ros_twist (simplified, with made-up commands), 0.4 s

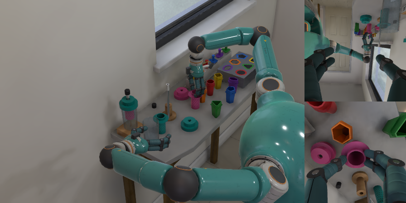R 427 -357 895, 1 0 -100, -66 75 0, 34, tips 0 -25 146, 12 26 147, -12 25 147. L 461 106 1009, -32 -91 -27, 94 -34 0, 86, tips 0 52 146, 12 -51 147, -12 -51 147. Base. Camera 73 1164 1972, 28 -76 -59, -95 -32 -5

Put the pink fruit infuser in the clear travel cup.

right_twist: {linear: {x: 0.000, y: 0.001, z: 0.053}, angular: {x: 0.00, y: 0.00, z: 0.10}}
right_gripper: {position: 0.016}
right_thumb: {thumb_x: 0.000, thumb_y: 0.031, thumb_z: -0.011}
right_index: {index_x: 0.000, index_y: -0.023, index_z: -0.005}
right_middle: {middle_x: 0.000, middle_y: -0.026, middle_z: -0.005}
left_twist: {linear: {x: 0.000, y: 0.000, z: 0.000}, angular: {x: 0.00, y: 0.00, z: 0.00}}
left_gripper: {position: 0.087}
left_thumb: {thumb_x: 0.000, thumb_y: 0.000, thumb_z: 0.000}
left_index: {index_x: 0.000, index_y: 0.000, index_z: 0.000}
left_middle: {middle_x: 0.000, middle_y: 0.000, middle_z: 0.000}
cmd_vel: {linear: {x: 0.000, y: 0.000}, angular: {z: 0.000}}
